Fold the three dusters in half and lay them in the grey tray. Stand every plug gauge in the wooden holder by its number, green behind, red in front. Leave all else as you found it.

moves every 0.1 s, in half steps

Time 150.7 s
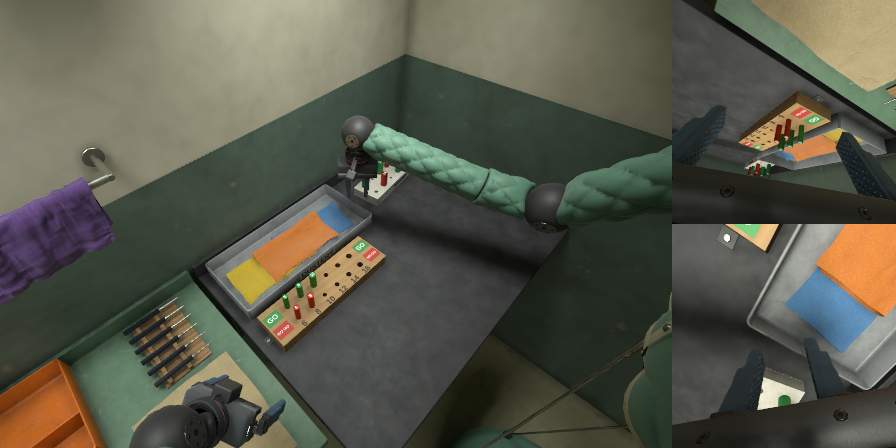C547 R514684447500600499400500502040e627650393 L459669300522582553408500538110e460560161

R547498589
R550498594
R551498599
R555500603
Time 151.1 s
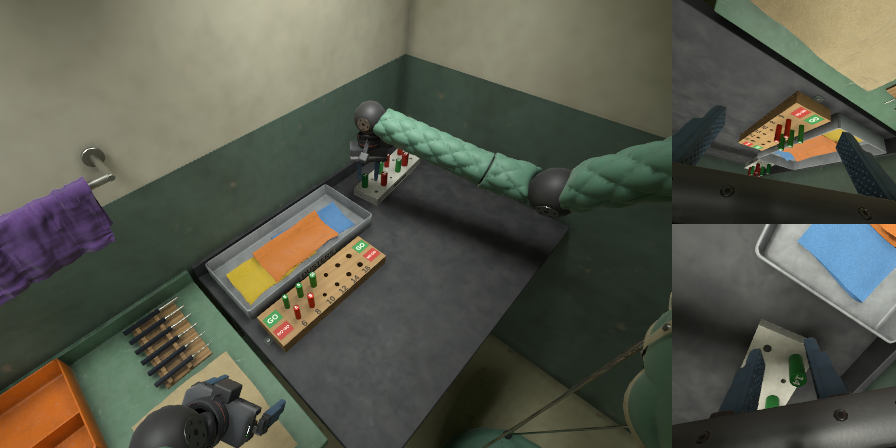C547 R525684469500600499400500502040e631645401 L459668300522582553408500538110e460560161

R555502603
R555504603
R552504597
R550506594
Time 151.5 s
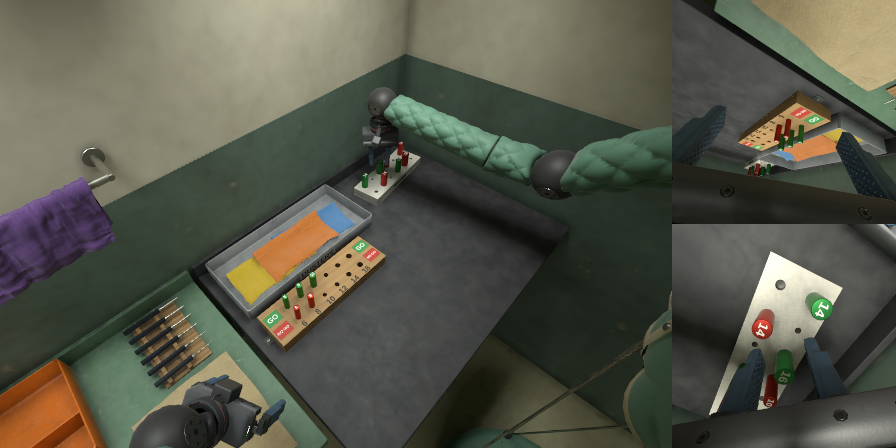C547 R535686489500600499400500502040e634639409 L459668300522582553408500538110e460560161

R543506584
R541506578
R535506565
R527510550
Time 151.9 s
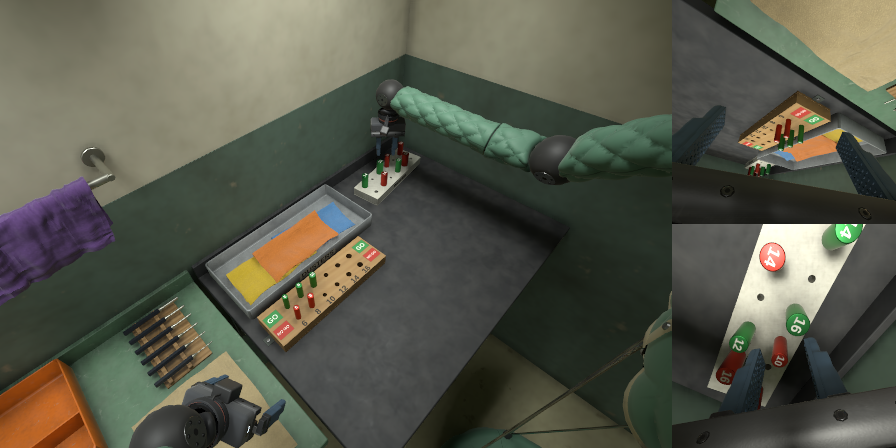C547 R542687503500600499400500502040e633632415 L459668300522582553408500538110e460560161

R520510533
R514514519
R507522508
R504532502
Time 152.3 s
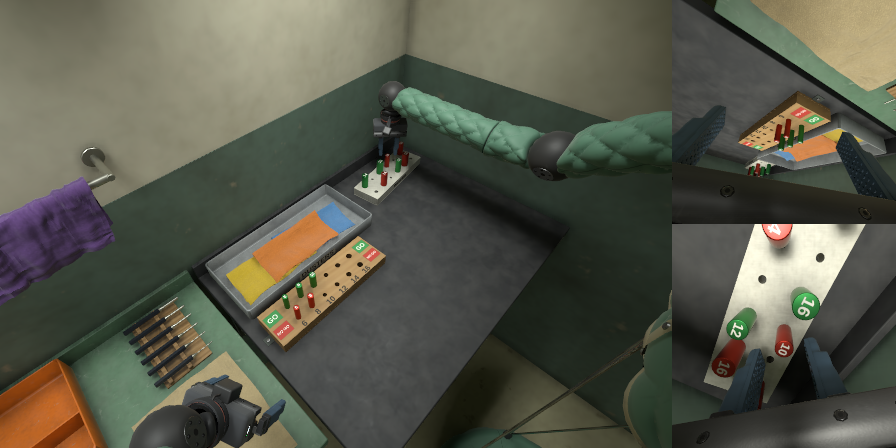C547 R544692508500600499400500502040e633631417 L459668300522582553408500538110e460560161

R503542500
R504544499
R502530499
hold
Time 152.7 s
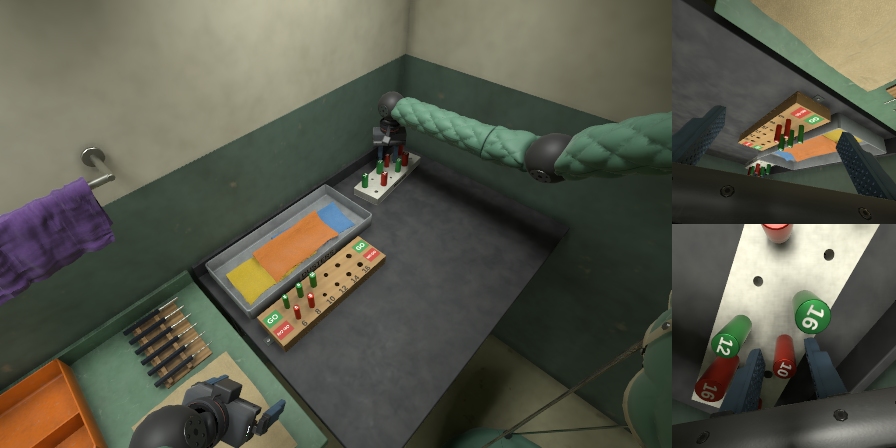C547 R544700508500600499400500502040e631631416 L459669300522582553408501538110e460560161

hold
hold
R504498499500500500494
hold
hold
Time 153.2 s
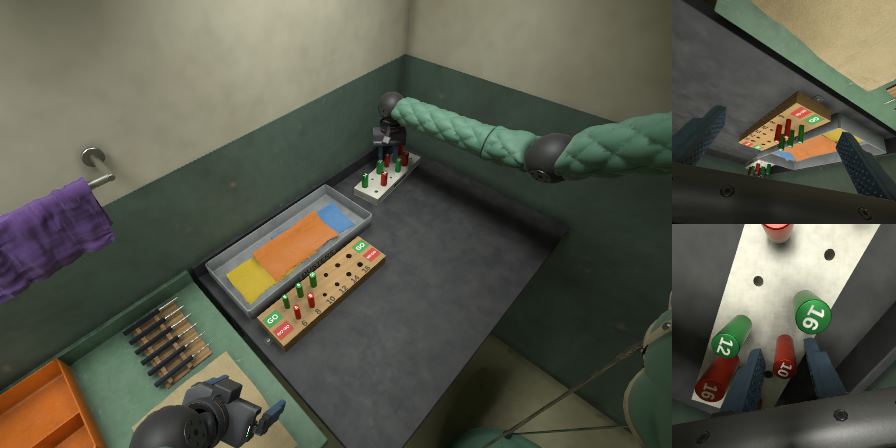C547 R544700508500600500400500502034e631631416 L459668300522582553408500538110e460560161

hold
R502496499501500502494
Re485488507
R504498499500500500494
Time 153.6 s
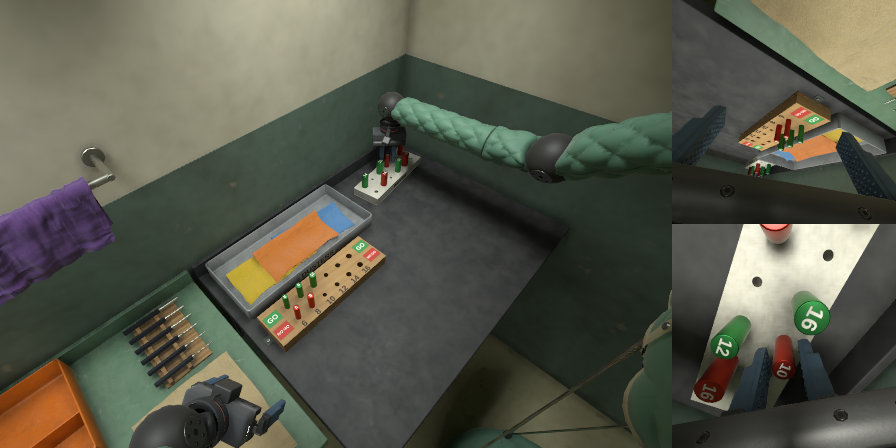C547 R544700508500600500400500502022e631631416 L459668300522582553408501538110e460560161

hold
R502498499500500500494
hold
R502496499500500500494
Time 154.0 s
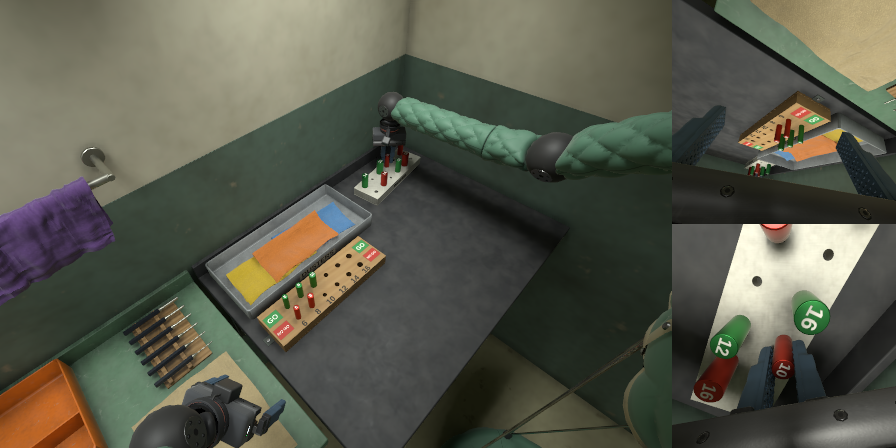C547 R544700508500600500400500502018e631631416 L459668300522582553408500538110e460560161

hold
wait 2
R504488499
R504476499
R503462500
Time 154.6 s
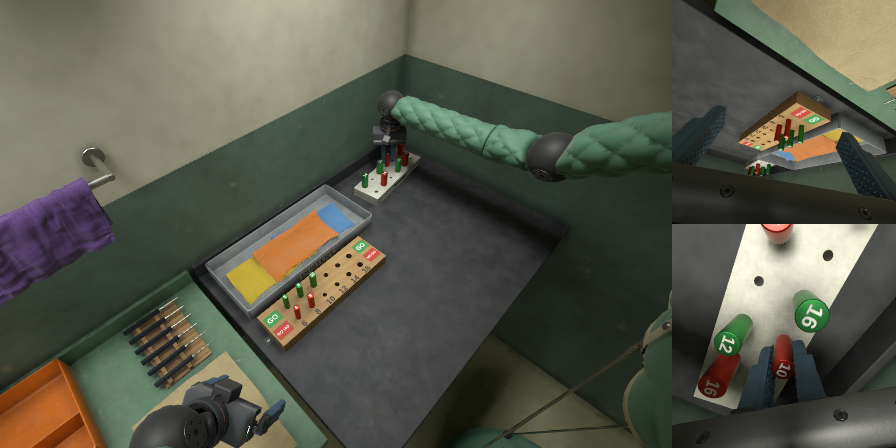C547 R544698508500600500400500502018e632631416 L459668300522582553408501538110e460560161

R503452500
R503438500
R503426497
R503424485
